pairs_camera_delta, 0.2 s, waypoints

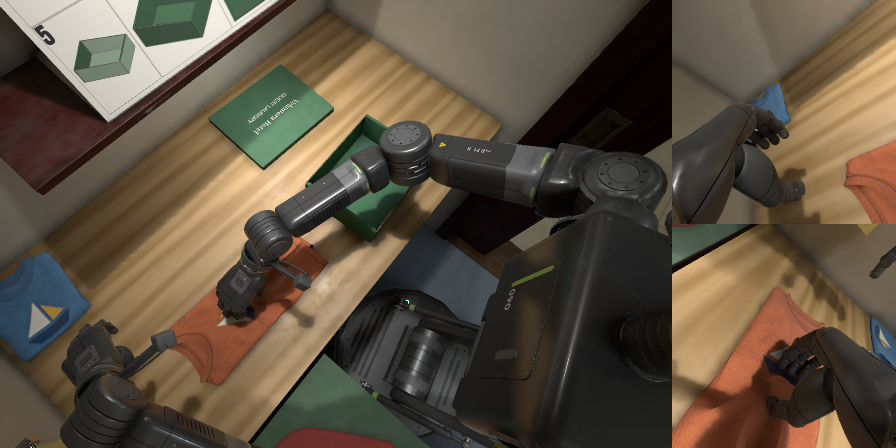R -190 171 817, -5 35 93, -65 69 -30, 37, tips 15 21 124, 21 72 125, 4 73 125, -13 73 122, -27 74 110. L -380 219 658, -12 30 95, 76 64 -11, 57, tips 15 -11 125, 21 -83 126, 4 -83 125, -13 -84 122, -27 -85 110. Base. Camera 857, 6 -35 -93

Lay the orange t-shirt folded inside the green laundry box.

R: position x=-1 y=-3 z=-7 grip=+10 thumb thumb_x=+0 thumb_y=-5 thumb_z=+0 index index_x=+0 index_y=+5 index_z=+0 middle middle_x=+0 middle_y=+5 middle_z=+0 ring ring_x=+0 ring_y=+5 ring_z=+0 little little_x=+0 little_y=+6 little_z=+0 | L: position x=+17 y=+0 z=+6 rotation rx=-0.2 ry=+1.6 rz=+5.3 grip=-10 thumb thumb_x=+1 thumb_y=-10 thumb_z=-1 index index_x=+0 index_y=+4 index_z=+0 middle middle_x=+0 middle_y=+2 middle_z=+0 ring ring_x=+0 ring_y=+3 ring_z=+0 little little_x=+0 little_y=+2 little_z=+0
